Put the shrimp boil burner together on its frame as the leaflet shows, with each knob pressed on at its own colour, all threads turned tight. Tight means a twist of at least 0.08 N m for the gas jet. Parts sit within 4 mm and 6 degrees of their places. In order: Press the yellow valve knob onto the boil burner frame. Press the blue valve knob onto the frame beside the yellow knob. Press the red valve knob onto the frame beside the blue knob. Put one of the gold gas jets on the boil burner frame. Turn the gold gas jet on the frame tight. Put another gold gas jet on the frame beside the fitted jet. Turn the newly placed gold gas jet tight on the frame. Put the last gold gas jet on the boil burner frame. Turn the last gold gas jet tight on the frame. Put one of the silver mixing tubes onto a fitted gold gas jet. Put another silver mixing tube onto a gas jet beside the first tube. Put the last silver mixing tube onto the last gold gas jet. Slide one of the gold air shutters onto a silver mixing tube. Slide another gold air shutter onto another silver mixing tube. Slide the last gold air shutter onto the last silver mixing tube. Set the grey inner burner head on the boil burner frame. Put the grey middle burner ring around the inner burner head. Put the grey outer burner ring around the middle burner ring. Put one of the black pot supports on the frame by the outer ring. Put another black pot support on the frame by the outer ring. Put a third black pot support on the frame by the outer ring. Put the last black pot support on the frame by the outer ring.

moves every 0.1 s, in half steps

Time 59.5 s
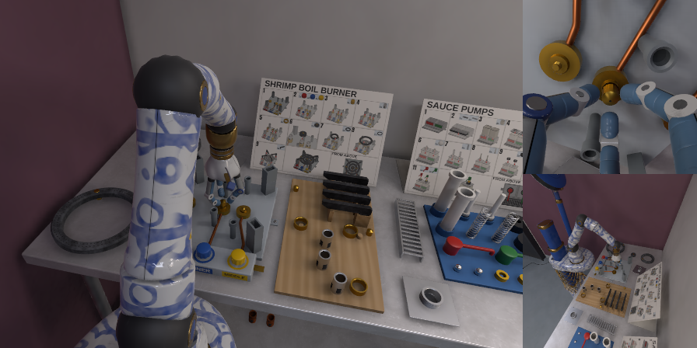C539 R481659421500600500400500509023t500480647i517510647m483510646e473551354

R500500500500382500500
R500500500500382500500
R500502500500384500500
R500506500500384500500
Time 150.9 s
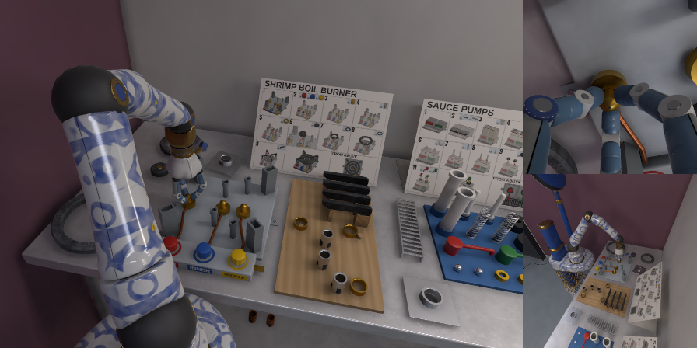C539 R455663425500600500556500417012t500485646i513505646m489507646e443557357

R502498500500546500500t500509495i489499495m507489494
R500498500500544500500t500510495i488498495m508488493
R500498500500534500500t500512494i486497494m509487492
R502498500500524500500t500512494i485497493m510486491
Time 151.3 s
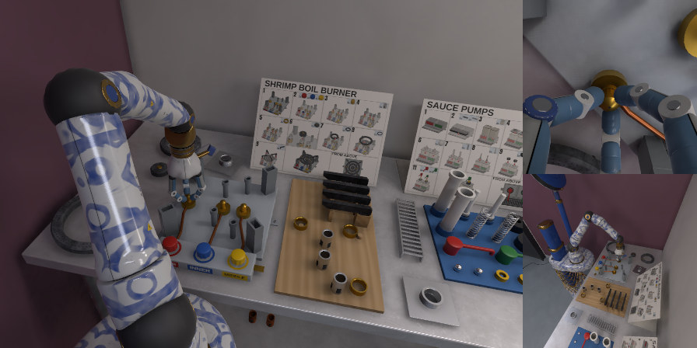C539 R455663425500600500524500403012t500485646i513505646m489507645e441558357

R502498500500518500500i485498493
R500498500500516500500m510485491
R500500500500496500500
hold
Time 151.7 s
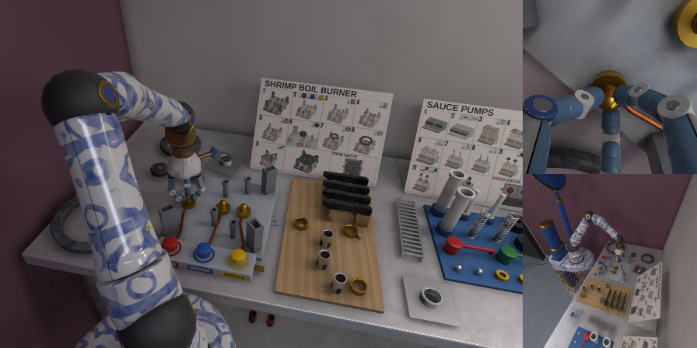C539 R455663425500600500517500401011t500485646i513505646m489507645e440558357

R502498500500494500500
hold
R500500500i485500493m510485491
Rt500507497i492499497m506493496
Rt500501500i499500500m501499500
Rt500499500i501500500m499500500
Rt500498500i501501500m499500500
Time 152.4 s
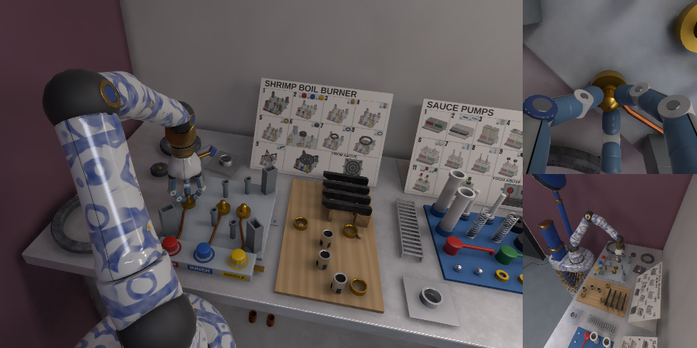C539 R456663425500600500520500402015t500484646i514505646m488509646e440558357

Rt500498499i501501499m498500499
Rt500497500i502502500m498501500
Ri503502500m497501500
Rm497501500
Rt500499500i502502500m497501500
Rt500499500i501502500
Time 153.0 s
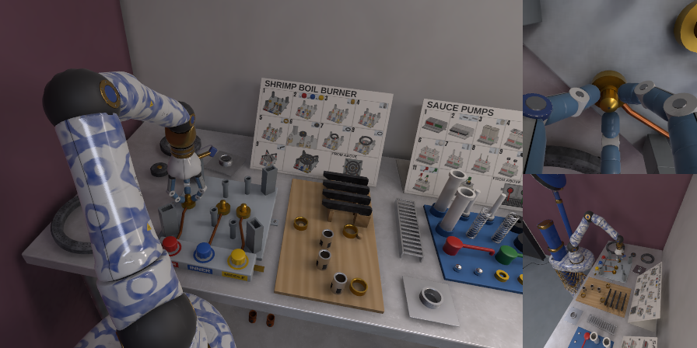C539 R455663425500600500519500402022t500481646i517508646m484510646e440558357

R502488500i501502501m498501501
R504464498i501502501
R523446491500486500500t500499501
R562442481500456500500t500499500m499500500
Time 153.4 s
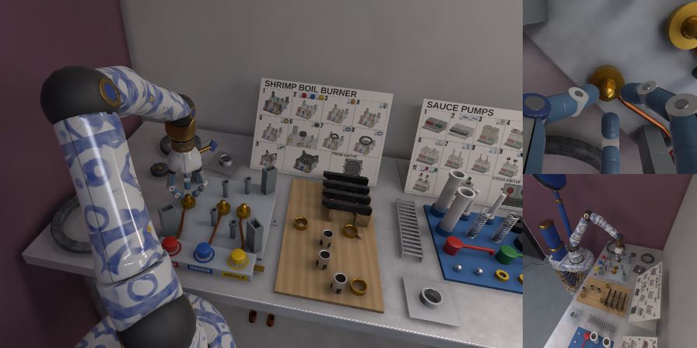C539 R457657424500600500523500403025t500480646i518510647m483511647e443555354

R593452470500428500500
R609472464500408500500
R613488463498398498500
R607498466498394498500
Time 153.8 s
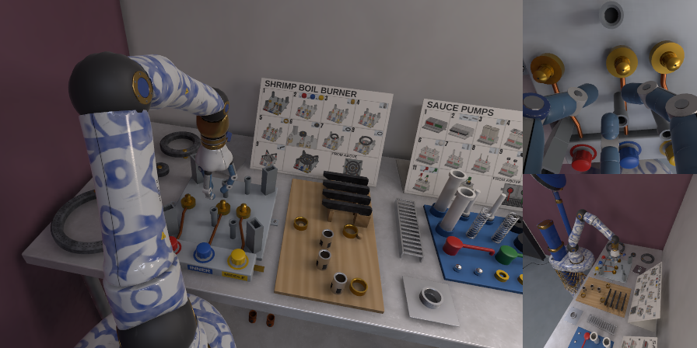C539 R479650417500600500576501435026t500479646i518510647m482511646e457549349

R601500469500392500500
R597500469500390500500
R597498469500390498500
R593498470500390498500
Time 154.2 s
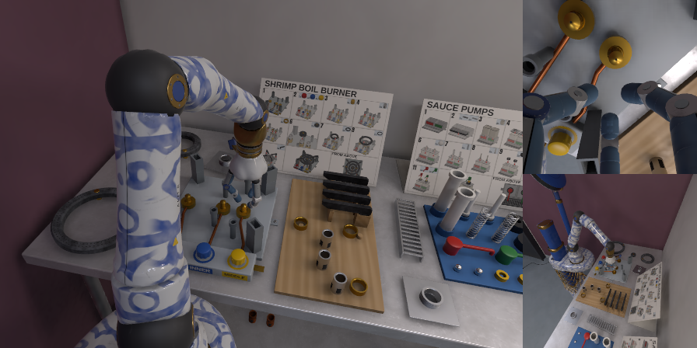C539 R500650411499600500600501509026t500479646i518510647m482511646e468547347

R595498469500390498500
R595500469500390500500
R599500469498390500500
R605500466500390498500
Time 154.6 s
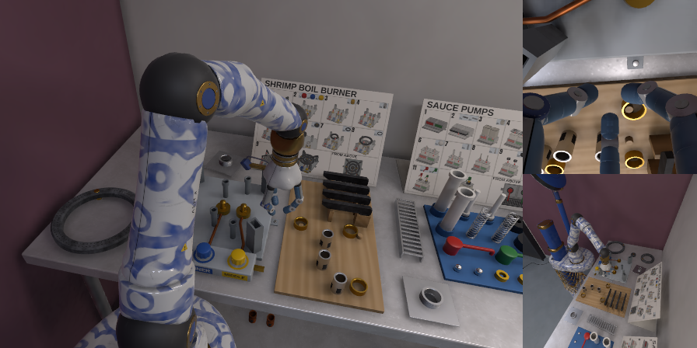C539 R521650404499600500562501579026t500479646i518510647m482511646e479547347

R611500466500394498500
R613500463500402498500
R601500467500420498500
R580500473500446498500
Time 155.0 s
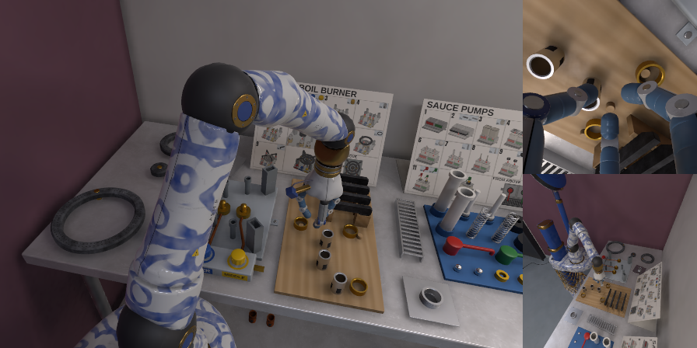C539 R544650397499600500496500600026t500479646i518510647m482511646e491550347

R549500485500470500500
R521500494
R504498498500498498500
R498500500500500498500
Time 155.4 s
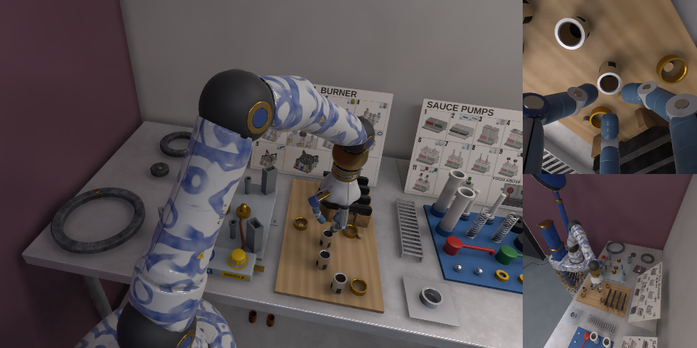C539 R551650395499600500482500598026t500479646i518510647m482511646e495551348

hold
R500506500t500495500i505503500m495503500
R500520500t500493500i506504500m494503500
R500536502
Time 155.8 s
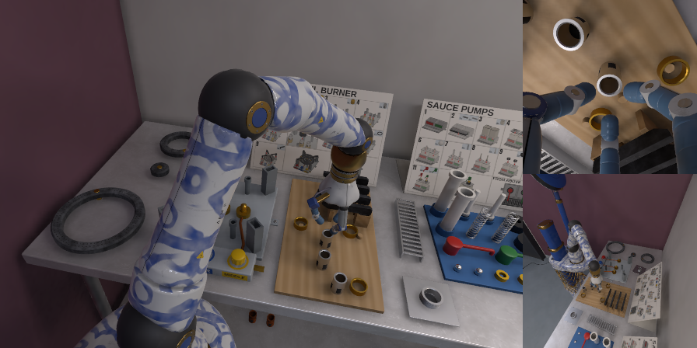C539 R551652395500600500482500598033t500475646i521512647m479512646e495552348

R502548502500500498500
R500544500m499501500
R500534498
R500520500
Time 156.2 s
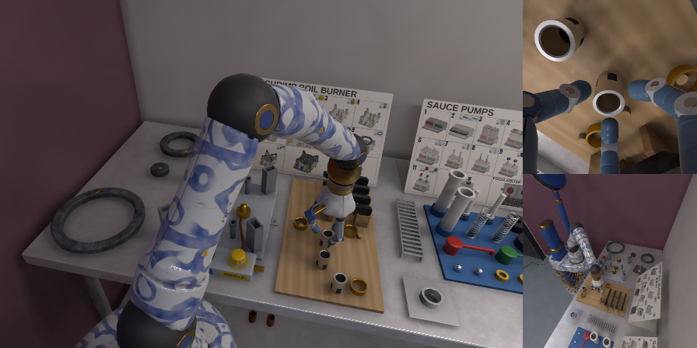C539 R551661395500600500482500598039t500472646i524514647m476514646e497554351

hold
hold
hold
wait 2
R500502500
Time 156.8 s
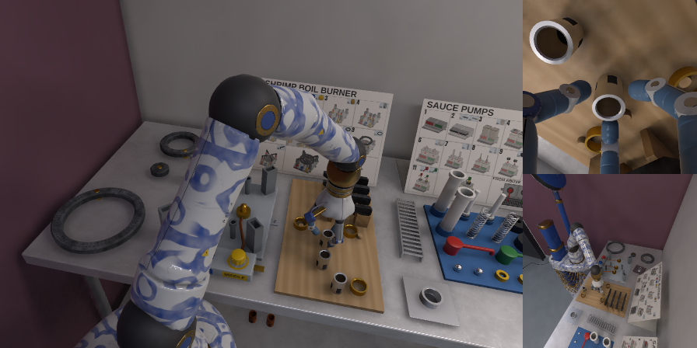C539 R551662395501600500482500598040t500472646i524514647m476514646e497555352

R500504500
hold
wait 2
Rt500504500i496497500m504498500
hold
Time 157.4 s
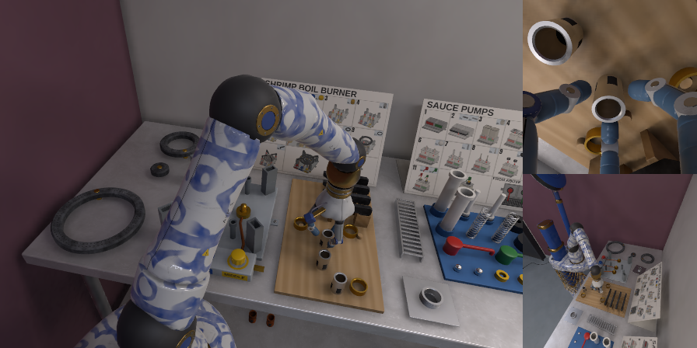C539 R551662395501600500482500598038t500473646i524514647m477514646e498555352

Rt500504500i496497500m504498500
Rt500504500i495498500m504497500
Rt500504500i496498500m504498500
Rt500501500i498499499m501499499
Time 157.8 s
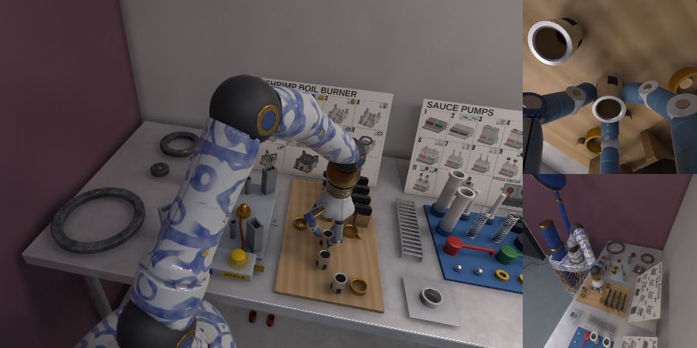C539 R551662395501600500482500598027t500478646i518511647m481511647e498555352

Rt500505498i492495496m507496496
Rt500510496i486492493m514492493
Rt500514494i483490491m517490491
Rm516491492
